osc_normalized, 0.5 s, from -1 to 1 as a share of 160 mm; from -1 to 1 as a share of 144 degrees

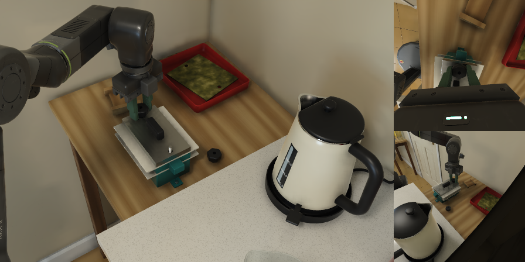R 520 -375 110, 0 0 -100, 55 -83 0, 33. Camera -223 -273 838, 65 -21 -73, -28 -96 3

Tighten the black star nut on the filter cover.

[0.001, -0.001, 0.004, 0.000, 0.000, -0.305, 0.54]
